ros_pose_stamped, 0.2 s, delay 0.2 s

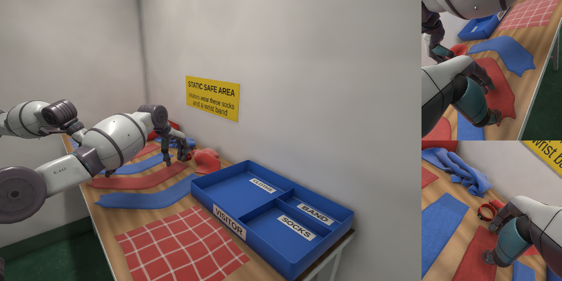R 769 -61 43, 0 0 -100, 95 31 0, 49, tips 22 23 153, 30 93 155, 6 93 154. L 476 -7 47, 0 0 -100, -80 60 0, 50, tips 21 -23 153, 30 -93 155, 6 -93 154. Base. Camera 382 -884 477, 54 76 -36, 82 -57 1
right_pose: {position: {x: 0.7687, y: -0.0607, z: 0.0428}, orientation: {x: -0.586, y: -0.810, z: -0.001, w: 0.000}}
right_gripper: {position: 0.0491}
right_thumb: {thumb_x: 0.0216, thumb_y: 0.0231, thumb_z: 0.1532}
right_index: {index_x: 0.0296, index_y: 0.0926, index_z: 0.1548}
right_middle: {middle_x: 0.0059, middle_y: 0.0926, middle_z: 0.1545}
left_pose: {position: {x: 0.4762, y: -0.0069, z: 0.0470}, orientation: {x: 0.445, y: -0.895, z: 0.002, w: 0.002}}
left_gripper: {position: 0.0497}
left_thumb: {thumb_x: 0.0214, thumb_y: -0.0229, thumb_z: 0.1530}
left_index: {index_x: 0.0297, index_y: -0.0930, index_z: 0.1546}
left_middle: {middle_x: 0.0060, middle_y: -0.0931, middle_z: 0.1542}
base: {forward: 0.0000, left: 0.0000, turn_left: 0.000}

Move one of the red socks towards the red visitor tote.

right_pose: {position: {x: 0.7685, y: -0.0615, z: 0.0325}, orientation: {x: -0.586, y: -0.810, z: -0.001, w: 0.000}}
right_gripper: {position: 0.0492}
right_thumb: {thumb_x: 0.0216, thumb_y: 0.0234, thumb_z: 0.1532}
left_pose: {position: {x: 0.4761, y: -0.0071, z: 0.0360}, orientation: {x: 0.445, y: -0.895, z: 0.002, w: 0.001}}
left_gripper: {position: 0.0498}
left_thumb: {thumb_x: 0.0216, thumb_y: -0.0228, thumb_z: 0.1530}
left_index: {index_x: 0.0296, index_y: -0.0929, index_z: 0.1539}
left_middle: {middle_x: 0.0060, middle_y: -0.0932, middle_z: 0.1542}
base: {forward: -0.0001, left: -0.0001, turn_left: 0.000}
